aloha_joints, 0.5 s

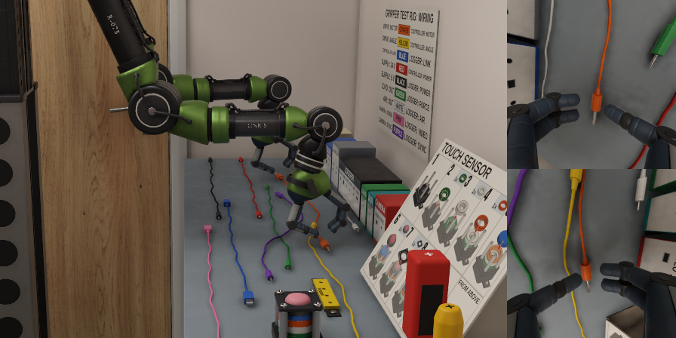R joints 8 17 75 -6 -111 -8, 573 -302 29, 34 -5 -94, 94 1 34, 22, tips 0 -20 129, 12 19 130, -12 19 130. L joints 6 16 76 1 -110 1, 580 272 30, 37 4 -93, -92 -12 -37, 30, tips 0 24 129, 12 -23 131, -12 -23 131. Torso joints 760. Base. Camera 207 -1748 527, 14 96 -23, 99 -14 1
[0.104, 0.276, 1.325, 0.012, -1.913, 0.023, 0.24, 0.000, 0.024, 0.129, 0.012, -0.023, 0.131, -0.012, -0.023, 0.131, 0.143, 0.289, 1.306, -0.100, -1.932, -0.146, 0.18, 0.000, -0.020, 0.129, 0.012, 0.019, 0.130, -0.012, 0.019, 0.130, 0.760, 0.000, 0.000, 0.000]

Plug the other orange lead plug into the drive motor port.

[0.100, 0.622, 0.646, 0.014, -1.926, 0.027, 0.24, 0.000, 0.024, 0.129, 0.012, -0.023, 0.131, -0.012, -0.023, 0.131, 0.142, 0.613, 0.659, -0.095, -1.933, -0.146, 0.18, 0.000, -0.020, 0.129, 0.012, 0.019, 0.130, -0.012, 0.019, 0.130, 0.760, 0.000, 0.000, 0.000]
